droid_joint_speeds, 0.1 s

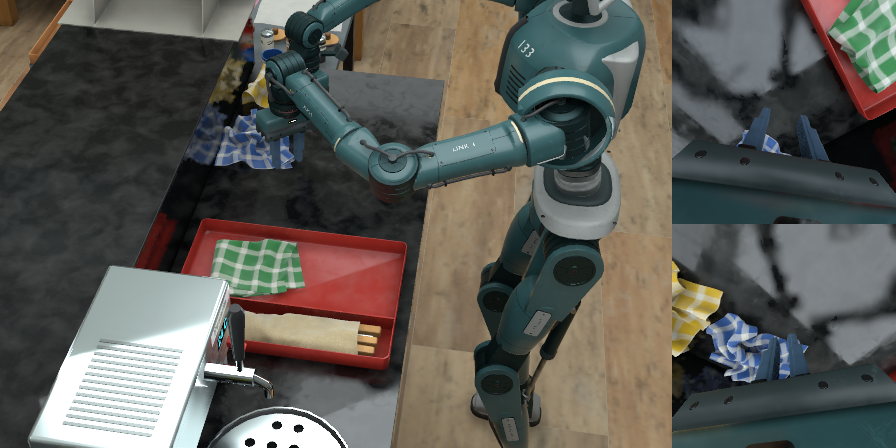R joints 95 8 -102 61 100 -83 5, 558 -32 94, 0 0 -100, -73 68 0, 13. L joints 78 25 -67 72 73 -103 -7, 561 152 118, 1 0 -100, 78 63 1, 38. Torso joints 489. Base. Camera 245 1690 1359, 10 -73 -67, -99 -15 1

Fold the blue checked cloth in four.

[-0.16, -0.53, 0.06, -0.73, 0.01, -0.10, -0.12, 0.92, -0.01, 0.10, 0.03, -0.15, -0.02, 0.03, -0.10, 0.65, 0.000, 0.000, 0.000, 0.00]
